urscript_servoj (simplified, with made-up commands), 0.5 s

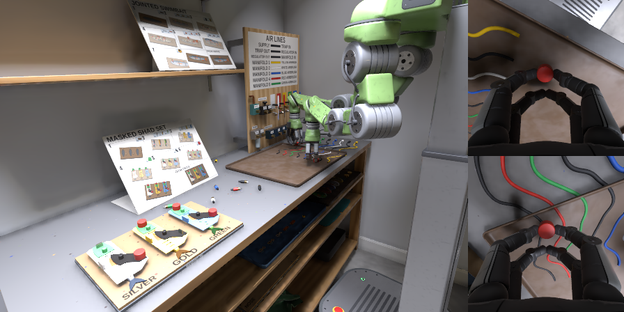R joints 7 32 34 32 138 122 -35, 645 -266 37, 0 0 -100, -97 24 0, 20, tips 19 -17 146, 18 19 146, -18 6 142, -18 -6 142. L joints -39 -18 86 33 45 -126 21, 409 -73 37, 0 -1 -100, -46 89 0, 20, tips 18 16 147, 18 -20 147, -18 -6 142, -18 6 142. Torso joints 671. Base. Camera -224 999 439, 71 -64 -29, -68 -73 -6
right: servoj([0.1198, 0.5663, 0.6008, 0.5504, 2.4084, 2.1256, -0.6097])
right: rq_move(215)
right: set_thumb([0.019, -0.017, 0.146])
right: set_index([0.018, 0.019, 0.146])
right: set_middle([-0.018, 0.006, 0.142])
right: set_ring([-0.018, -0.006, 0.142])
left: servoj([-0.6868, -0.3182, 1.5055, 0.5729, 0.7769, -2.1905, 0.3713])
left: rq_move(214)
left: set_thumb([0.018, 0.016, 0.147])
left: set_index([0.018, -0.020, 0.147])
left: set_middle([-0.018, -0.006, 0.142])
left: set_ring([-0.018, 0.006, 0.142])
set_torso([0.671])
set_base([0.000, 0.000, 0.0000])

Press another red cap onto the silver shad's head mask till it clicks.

right: servoj([-0.0421, 0.3443, 0.8010, 0.7469, 2.2121, 2.4262, -0.1464])
right: rq_move(246)
right: set_thumb([0.019, -0.004, 0.141])
right: set_index([0.018, 0.000, 0.139])
right: set_middle([-0.018, 0.001, 0.140])
right: set_ring([-0.018, -0.001, 0.140])
left: servoj([-0.4570, -0.3161, 1.4958, 0.6964, 0.9122, -2.3926, 0.1882])
left: rq_move(244)
left: set_thumb([0.018, 0.005, 0.143])
left: set_index([0.018, -0.004, 0.141])
left: set_middle([-0.018, -0.005, 0.142])
left: set_ring([-0.018, 0.005, 0.142])
set_base([0.000, 0.000, 0.0001])
